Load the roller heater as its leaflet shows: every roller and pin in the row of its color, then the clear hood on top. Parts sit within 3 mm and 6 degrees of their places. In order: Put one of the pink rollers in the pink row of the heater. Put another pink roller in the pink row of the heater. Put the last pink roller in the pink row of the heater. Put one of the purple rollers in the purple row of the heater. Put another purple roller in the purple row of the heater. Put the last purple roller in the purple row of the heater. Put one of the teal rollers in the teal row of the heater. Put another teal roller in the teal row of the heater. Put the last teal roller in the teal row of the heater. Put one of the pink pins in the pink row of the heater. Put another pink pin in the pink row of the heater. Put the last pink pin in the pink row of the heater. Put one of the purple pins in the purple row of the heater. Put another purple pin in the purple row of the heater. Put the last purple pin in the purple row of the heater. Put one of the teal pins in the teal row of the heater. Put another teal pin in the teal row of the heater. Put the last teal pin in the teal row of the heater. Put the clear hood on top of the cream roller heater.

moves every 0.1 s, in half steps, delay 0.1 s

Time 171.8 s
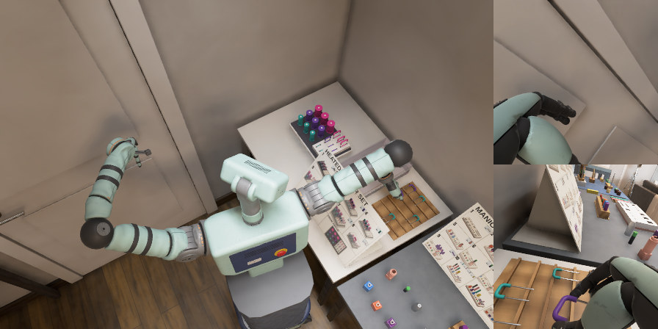C560 R636883423550585516521506402019t513518604i513561605m506538554e604778414 L372800438500600500532500405081t513510603i518411604m503410605e373751342

R522526472496474490500
R524528471496476490500
R522528472498476489500
R517530475498476489500
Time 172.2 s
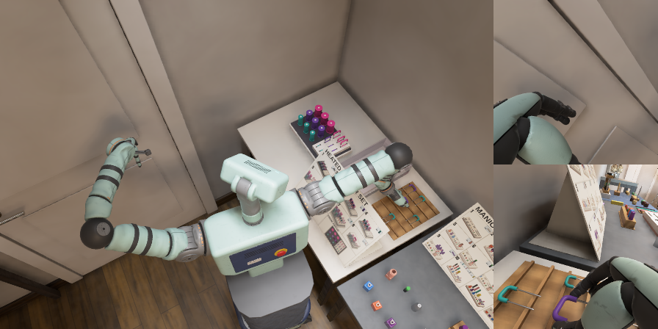C560 R641890418552582524540502408019t513518604i513561605m506538554e606784414 L372800438500600500532500405081t513510603i518411604m503410605e373751342

R512530481496478490500
R507518489498486494500
hold
R499496498500500500500t500505499i500495499
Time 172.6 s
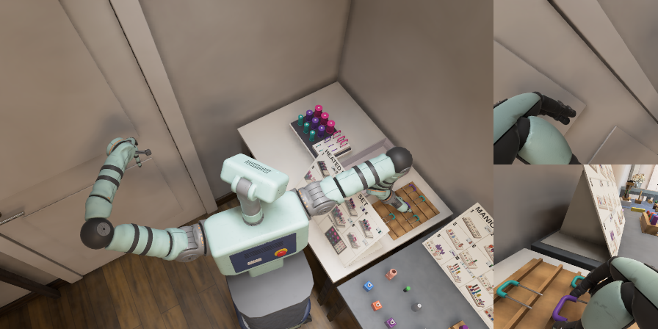C560 R643894415553580529550499413019t513518604i513561605m506538554e608790414 L372800438500600500532500405081t513510603i518411604m503410605e373751342

Rt500504500i500496500m500499501
R499496498m500499502
R499498498
R502506499502500496500m500500502
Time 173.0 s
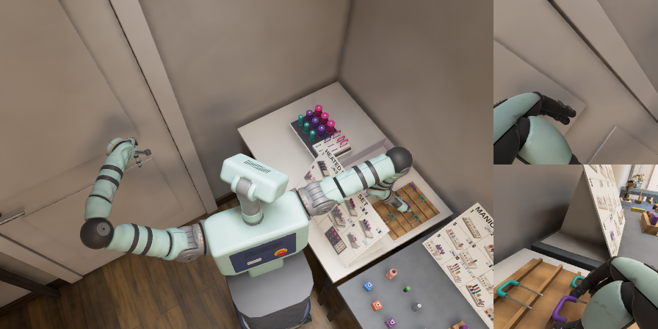C560 R643894416553580528549498413019t513517605i512561606m506537556e608790414 L372800438500600500532500405081t513510603i518411604m503410605e373751342

R506514501506502494500
R504514500
R502508499502500499500t500503499i500497499
R501502497t500501500i500499500
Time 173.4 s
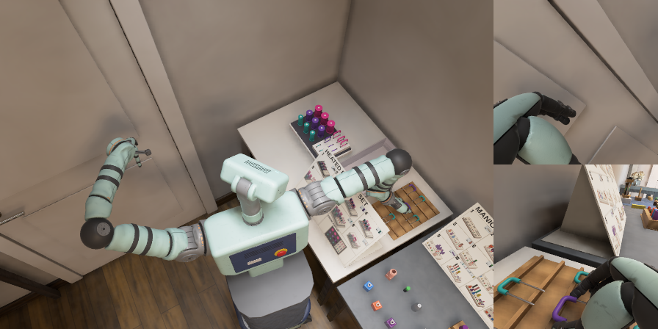C560 R644897416555578530549499413019t513517605i512561606m506537557e609794415 L372800438500600500532500405081t513510603i518411604m503410605e373751342

Rt500499500i500501500
Rt500499500i500501500
Rt500498500i500502500
Rt500497500i500503500
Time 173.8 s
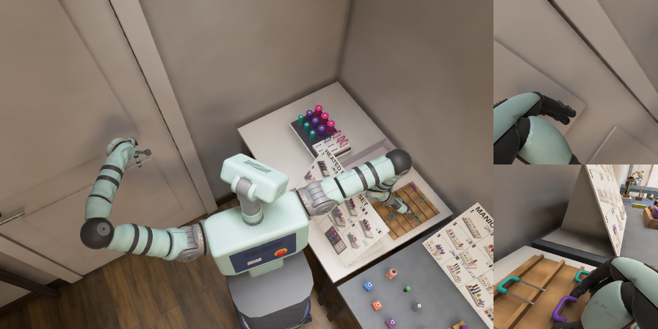C560 R644898416555578530549499413022t512516605i512563606m506537557e609794415 L372800438500600500532500405081t513510603i518411604m503410605e373751342

Rt500495500i500506500
Rm500500503
Ri500503500m500500504
Rm500500504
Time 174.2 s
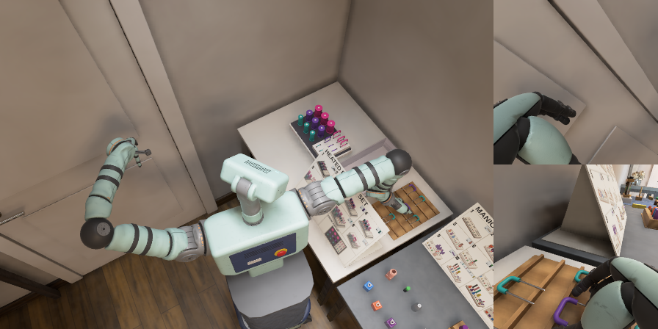C560 R644898416555578530549499413029t512511605i512568606m506537559e609794415 L372800438500600500532500405081t513510603i518411604m503410605e373751342

Rm500500503
hold
Ri500499500
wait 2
R499472498
R499446498502502499500
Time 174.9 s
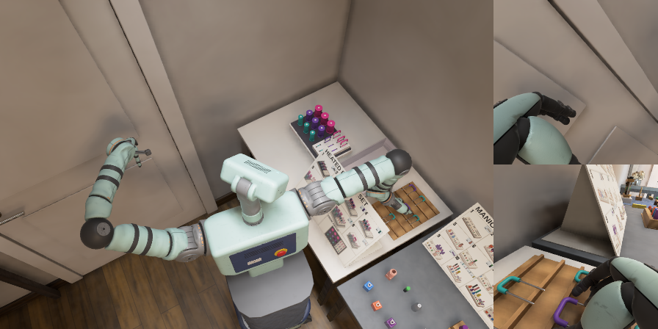C560 R644897416555578530549499413029t512511605i512567606m506537562e608792415 L372800438500600500532500405081t513510603i518411604m503410605e373751342

R499426498504512495500
R497418499507526493500
R497424502511540495500
R498440501514550496500e487458487
